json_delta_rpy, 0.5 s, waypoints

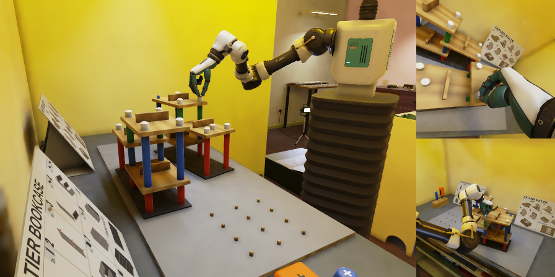R 446 -500 295, 0 0 -100, 74 -68 0, 3, tips 15 38 125, 24 56 126, 6 56 126, -10 40 66, -21 39 60. Base. Camera 1352 179 450, -78 -55 -30, -58 82 1

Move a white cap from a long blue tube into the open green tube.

{"arm": {"position": {"x": -1.4, "y": 1.0, "z": -16.5}, "rotation": {"roll": -0.2, "pitch": -0.3, "yaw": 0.0}, "grip": 0.00, "thumb": {"thumb_x": 2.0, "thumb_y": 28.5, "thumb_z": -11.0}, "index": {"index_x": -2.8, "index_y": -16.2, "index_z": -4.7}, "middle": {"middle_x": -1.0, "middle_y": -15.5, "middle_z": -5.9}, "ring": {"ring_x": 0.0, "ring_y": 0.0, "ring_z": -3.0}, "little": {"little_x": 0.9, "little_y": 0.0, "little_z": -3.2}}, "base": {"forward": -0.1, "left": -0.1, "turn_left": 0.0}}
